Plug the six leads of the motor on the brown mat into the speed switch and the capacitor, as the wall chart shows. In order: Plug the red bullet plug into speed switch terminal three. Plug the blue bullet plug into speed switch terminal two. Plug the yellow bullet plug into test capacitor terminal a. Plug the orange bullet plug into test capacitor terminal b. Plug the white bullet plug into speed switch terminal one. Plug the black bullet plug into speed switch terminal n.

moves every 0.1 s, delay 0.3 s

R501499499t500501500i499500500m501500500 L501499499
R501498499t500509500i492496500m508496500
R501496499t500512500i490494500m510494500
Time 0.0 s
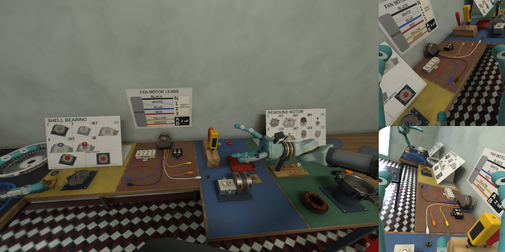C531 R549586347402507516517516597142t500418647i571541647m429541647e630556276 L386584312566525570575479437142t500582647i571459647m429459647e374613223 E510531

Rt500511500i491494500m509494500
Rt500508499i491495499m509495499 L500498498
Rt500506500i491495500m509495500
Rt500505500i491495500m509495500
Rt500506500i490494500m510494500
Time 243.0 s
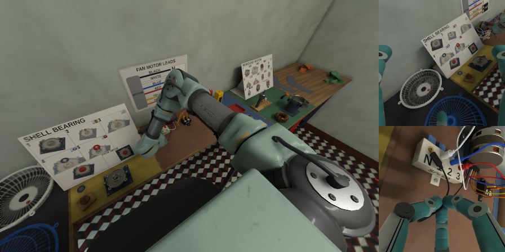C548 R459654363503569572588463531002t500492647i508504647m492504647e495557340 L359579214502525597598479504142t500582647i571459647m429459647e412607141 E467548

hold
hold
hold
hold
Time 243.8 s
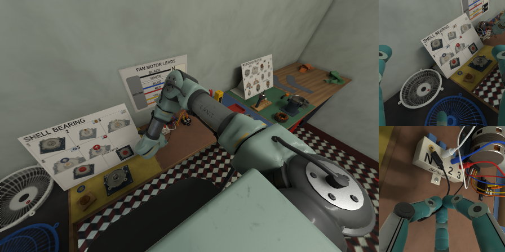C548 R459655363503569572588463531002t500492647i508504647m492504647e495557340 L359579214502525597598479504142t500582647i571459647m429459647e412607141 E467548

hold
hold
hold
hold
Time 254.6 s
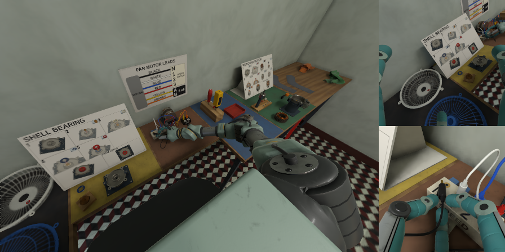C548 R453663376413541526542536584010t500488648i512507646m489506646e562607336 L359578214502525597598479504142t500582647i571459647m429459647e411606140 E467548

Ri497498500
Rt500502499i497498500
R501499499i497499500
Rt500503498i497499500
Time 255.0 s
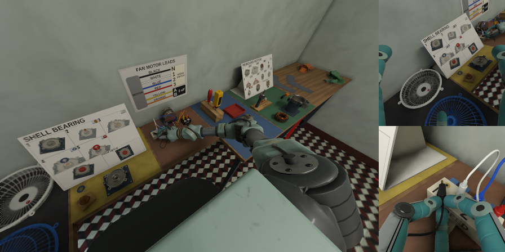C548 R453663376413541526542535584006t500491647i510506647m489506646e562607336 L359578214502525597598479504142t500582647i571459647m429459647e411606140 E467548

Rt500503498i496498499
Rt500503498i496497498
Rt500502499i495496497
hold
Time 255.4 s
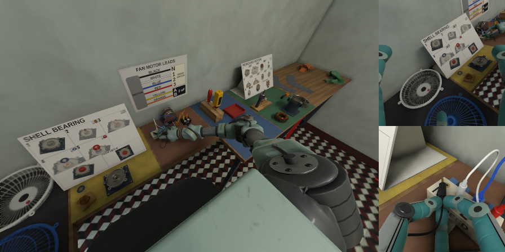C548 R453663376413541526542535584005t500493646i509506648m488506646e562607336 L359578214502525597598479504142t500582647i571459647m429459647e411606140 E467548

hold
hold
hold
R501499499t500499501i498498498m503498500
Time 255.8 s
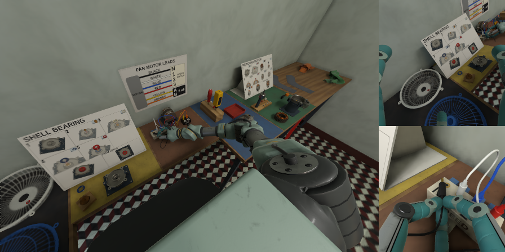C548 R453663376413541526542535584004t500493646i508505647m488506646e562607336 L359578214502525597598479504142t500582647i571459647m429459647e411606140 E467548

Rt500498502i497497498
hold
Ri496496497m505498499
R501499499
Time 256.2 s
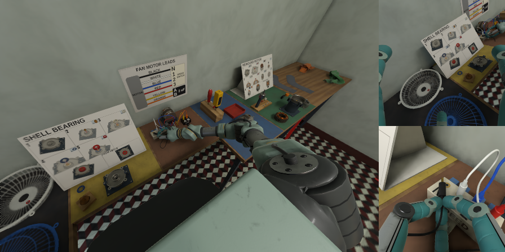C548 R453663376413541526542535584004t500491647i508504647m489506647e562607336 L359578214502525597598479504142t500582647i571459647m429459647e411606140 E467548

Rt500502499i495498498
hold
hold
hold
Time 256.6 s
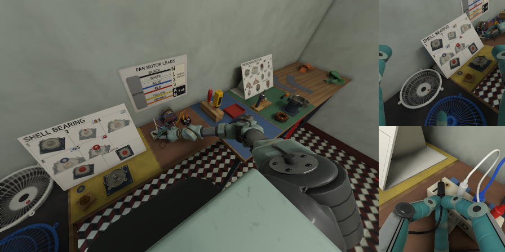C548 R453663376413541526542535584002t500490648i508503646m492504647e562607336 L359578214502525597598479504142t500582647i571459647m429459647e411606140 E467548

R500496499499500499500
R500494499499500497500
R500492499499500497500
R500493500499501496500i500501500
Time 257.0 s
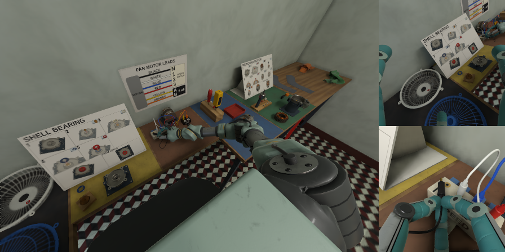C548 R453663376413541526542536584002t500491648i507503647m491504647e562607336 L359578214502525597598479504142t500582647i571459647m429459647e411606140 E467548

R500493500498501495500t500502498i500502500
R499492500497501493500t500503497
R499491500497501492500t500502498i499501500m505498498
R499490500497501491500t500501500
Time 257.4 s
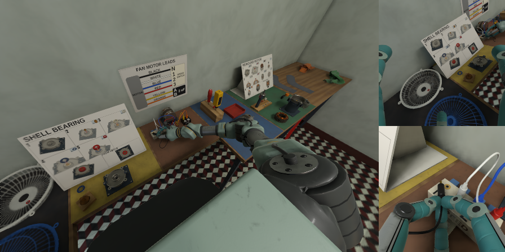C548 R452661376415545526544535583002t500491647i508504647m492504647e563607336 L359578214502525597598479504142t500582647i571459647m429459647e411606140 E467548

R499491500497501491500i499500500m503498498
R499491500496502490500
R497490500495502489500
R496489501495502486500
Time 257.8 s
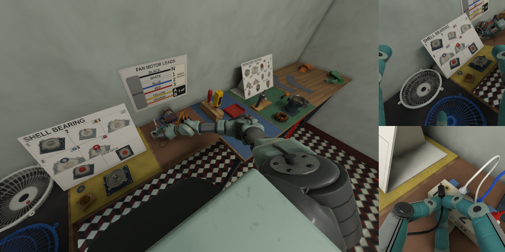C548 R452659376420554525548533581001t500492646i508504647m492505647e562604338 L359578214502525597598479504142t500582647i571459647m429459647e411606140 E467548

R494488501494502485500
R494488501494502484500
R494488501493502484500
R494488501493503483500
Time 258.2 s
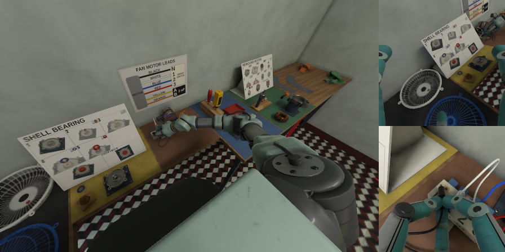C548 R451657376428566524554531578001t500492647i508504647m492505647e558599342 L359578214502525597598479504142t500582647i571459647m429459647e411606140 E467548

R494489501493503483500
R493489501494502483500
R496492501496502488500m502498499
hold
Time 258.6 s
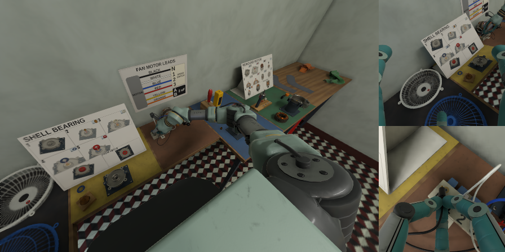C548 R449654376442579520561526575001t500492647i508504647m492505647e549592347 L359578214502525597598479504142t500582647i571459647m429459647e411606140 E467548

R501497500499500497500
R501498500
R501498500
hold
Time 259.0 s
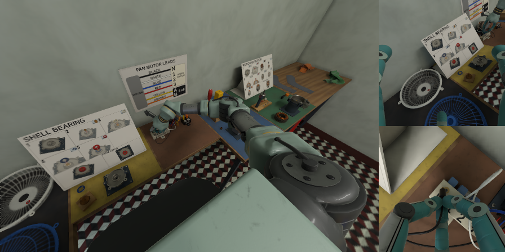C548 R448653377451586518565522573002t500492647i508505647m492505647e544587349 L359579214502525597598479504142t500582647i571459647m429459647e411606140 E467548

hold
hold
hold
R500497501499501497500
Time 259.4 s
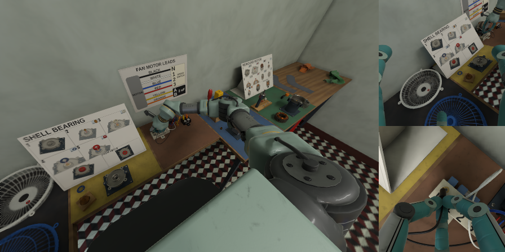C548 R448652377452586517565522573002t500492647i508505647m492505647e543587349 L359578214502525597598479504142t500582647i571459647m429459647e411606140 E467548

R499495501498501494500
R497492502496502491500
R496492502496502490500
R496491503495502488500
R495492503495501487500
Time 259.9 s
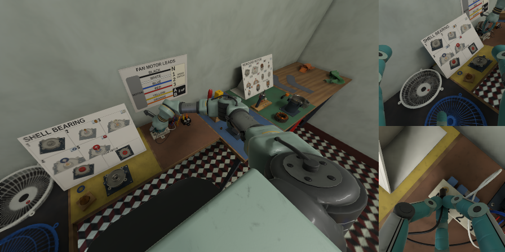C548 R447652377455588517566520572002t500492647i508505647m492505647e540585349 L359578214502525597598479504142t500582647i571459647m429459647e411606140 E467548

R495493504495501486500
R494494504495502486500
R494495504495502486500
R494496504494502485500
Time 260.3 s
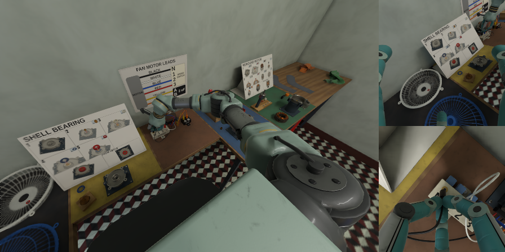C548 R446650378467594513570515570002t500492647i508505647m492505647e530579350 L359578214502525597598479504142t500582647i571459647m429459647e411606140 E467548

R494496504494502485500
R493496503494502485500
R495496502
R498497501498501494500
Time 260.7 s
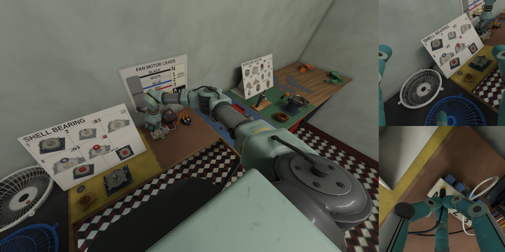C548 R444649379483598507573508568002t500492647i508505647m492505647e516575347 L359578214502525597598479504142t500582647i571459647m429459647e411606140 E467548

hold
hold
hold
hold
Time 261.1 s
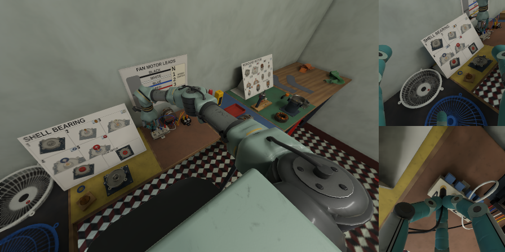C548 R443649380494600503575503567002t500492647i508505647m492505647e506573344 L359579214502525597598479504142t500582647i571459647m429459647e412606140 E467548

hold
R502500498
R504500497
R504501497
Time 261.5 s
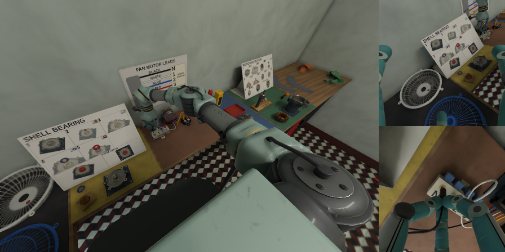C548 R443649380494600503575502567002t500492647i508505647m492505647e506573343 L359578214502525597598479504142t500582647i571459647m429459647e411606140 E467548

R504502498
R502502499
R501503499
R501502499
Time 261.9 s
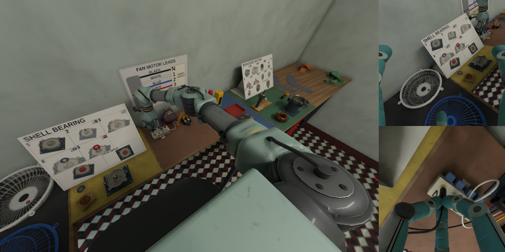C548 R443649380494600503575502566002t500492647i508505647m492505647e507574344 L359578214502525597598479504142t500582647i571459647m429459647e412606140 E467548

R501502499
R501502500
R501502500
hold
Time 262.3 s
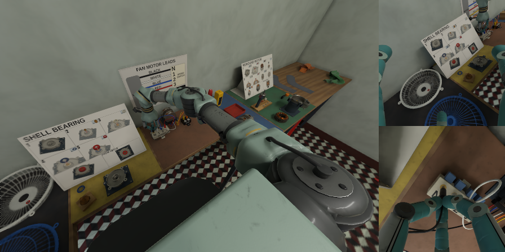C548 R443650380494600503575502567002t500492647i508505647m492505647e506574344 L359578214502525597598479504142t500582647i571459647m429459647e412606140 E467548

R501501500
hold
hold
hold
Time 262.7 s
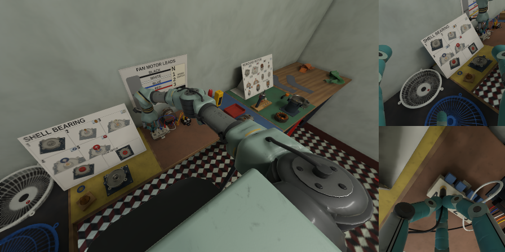C548 R443651380494600503575502567001t500492647i508504647m492504647e505575343 L359578214502525597598479504142t500582647i571459647m429459647e411606140 E467548

hold
R501501500
R501502500
R500503501
R500503501
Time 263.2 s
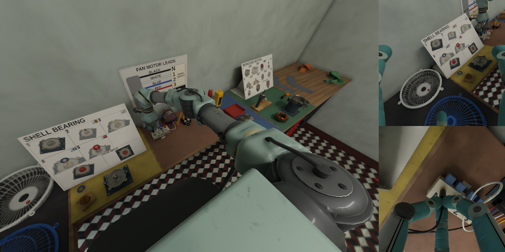C548 R443651380494600503575502567001t500492647i508504647m493504647e505575343 L359578214502525597598479504142t500582647i571459647m429459647e411606140 E467548

R500503501
R500503501
hold
hold
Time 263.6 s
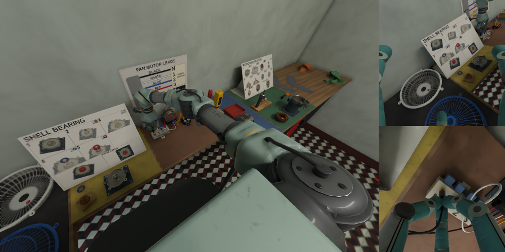C548 R442652381494600503575502567001t500492647i508504647m493504646e503575342 L359578214502525597598479504142t500582647i571459647m429459647e411606140 E467548

hold
hold
R502503498t500499500
R502504498
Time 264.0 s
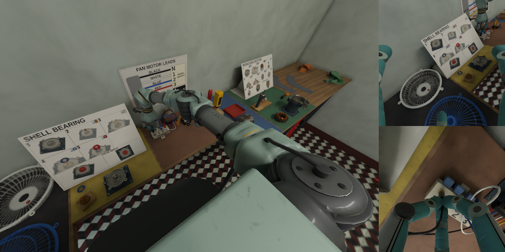C548 R442652382494600503575502567001t500492647i508504647m493504646e502576342 L359578214502525597598479504142t500582647i571459647m429459647e411606141 E467548

R503506498i497499499
R503506498t500501500i496499498m503499498
R503507498t500502500i495498497m504499498
R503507498t500503500m505499498
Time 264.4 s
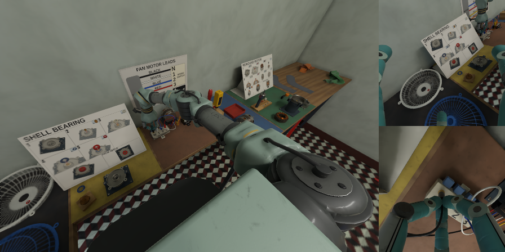C548 R442652381494600503575502567001t500491647i508504647m493503646e502576341 L359578214502525597598479504142t500582647i571459647m429459647e411606140 E467548

R502507498t500504499i494498497m506499497
R502508498t500505498
R502509498
R503509499
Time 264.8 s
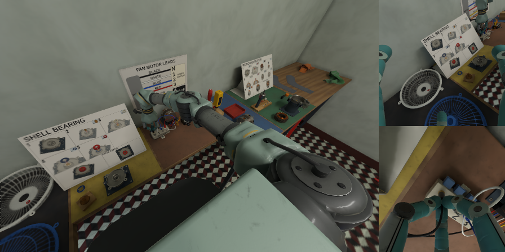C548 R442654381494600503575502567001t500491648i508505647m494503645e502577341 L359578214502525597598479504142t500582647i571459647m429459647e411606141 E467548

R503509498
R503509498
hold
hold
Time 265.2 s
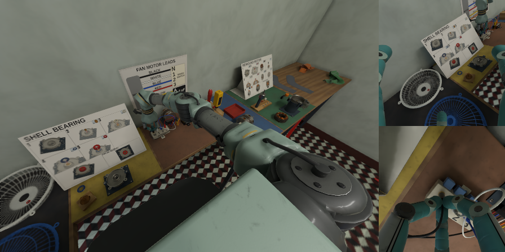C547 R442654382494600504575502567001t500491647i508505646m494504645e501577341 L359579215502525597598479504142t500582647i571459647m429459647e411607141 E467548

Rt500501499m501499501
Rt500501498i494498498m502498500
Rt500502498m503497500
R503508498t500504497i495497498
R503507498t500506497m503498499
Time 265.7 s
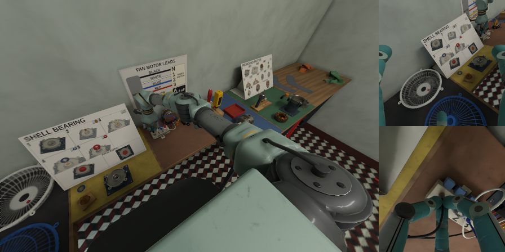C547 R442655382494600504575502567001t500491647i508505646m494504645e501578341 L359579215502525597598479504142t500582647i571459647m429459647e411607141 E467548

R503507498t500507497
R503508498
R503509498
R503510498
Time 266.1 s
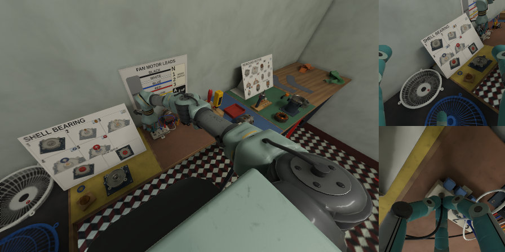C548 R442656381494600503575502567002t500490646i508505647m494503646e501578340 L359578214502525597598479504142t500582647i571459647m429459647e411606141 E467548

R503511498t500502500
Rt500503500
Rt500504500
hold
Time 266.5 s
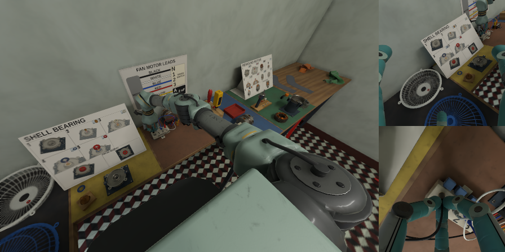C547 R442656382494600504575502566001t500490647i508505647m494503645e501579341 L359579215502525597598479504142t500582647i571459647m429459647e411607141 E467548

Rt500505499
Rt500506498i496497498m502499499
R503509498t500494499i505502500m492504502
R503507499t500484498i514506499m483509501
R503504499t500481498i516507499m481510501
R501497499t500485498i514506499m488507500
R501489499t500497500i504502500m497502500
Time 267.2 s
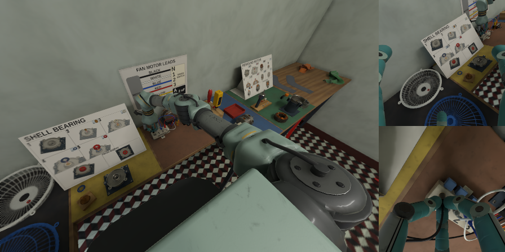C547 R442657382494600503575502567012t500486646i512508646m488507646e501579340 L359579215502525597598479504142t500582647i571459647m429459647e411606141 E467548

R502485498t500503501i498500501m502499500
R503482498501500502500i496499501
R502476498502499504500t500503501i497499501
R503471499503499507500
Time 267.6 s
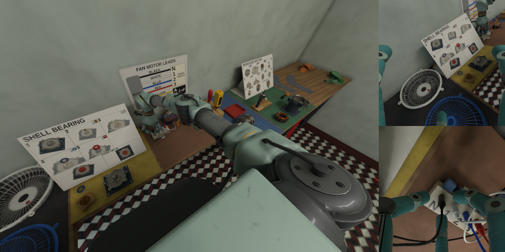C548 R442656381494600503575502567035t500474646i523513646m478513646e502578340 L359578214502525597598479504142t500582647i571459647m429459647e412606140 E467548

R504466499504498510500
R507463498506498513500
R508460496507497515500
R511461493508497516500
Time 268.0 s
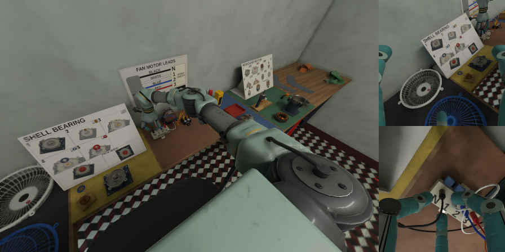C548 R442648381488599506574504567030t500477647i520512647m480512646e511574346 L359578214502525597598479504142t500582647i571459647m429459647e412606140 E467548

R514462489508497517500
R519465484508497517500
R525470475507497517500
R530475467507497516500
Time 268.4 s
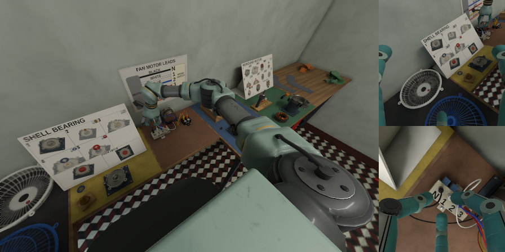C548 R444636379472595514570511570030t500477647i520512647m480512646e528569352 L359578214502525597598479504142t500582647i571459647m429459647e411606140 E467548

R536482458506497515500
R540487452506497513500
R541493449505497511500
R539495451504498509500
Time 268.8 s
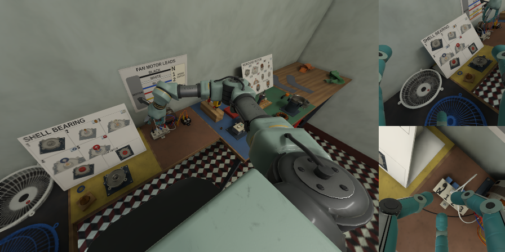C548 R452627371455587520566517574030t500477647i520512647m480512646e549570353 L359578214502525597598479504142t500582647i571459647m429459647e411606140 E467548

R533497457502498507500
R526499467501499505500
R516499480
hold
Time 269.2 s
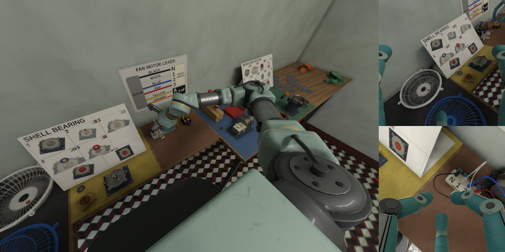C548 R464626356445580524562520576030t500477647i520512647m480512646e566573350 L359578214502525597598479504142t500582647i571459647m429459647e411606140 E467548

hold
hold
hold
R502499499
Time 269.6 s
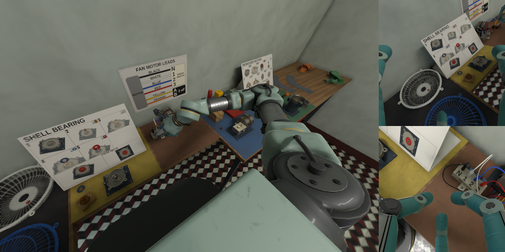C548 R468626351443579524561521576030t500477647i520512647m480512646e570574349 L359578214502525597598479504142t500582647i571459647m429459647e411606140 E467548

hold
hold
hold
hold
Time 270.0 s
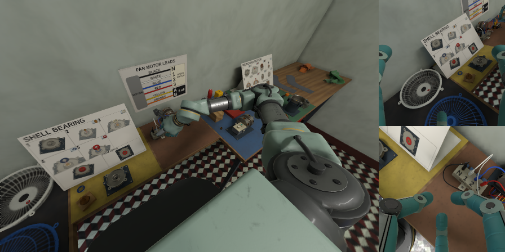C548 R468626351443579523561521576030t500477647i520512647m480512646e571574349 L359578214502525597598479504142t500582647i571459647m429459647e411606140 E467548

hold
hold
hold
hold
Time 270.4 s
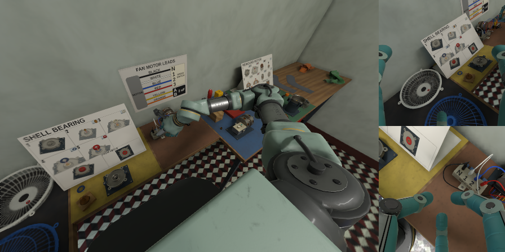C548 R468626351443579523561521576030t500477647i520512647m480512646e571574349 L359578214502525597598479504142t500582647i571459647m429459647e411606140 E467548

done
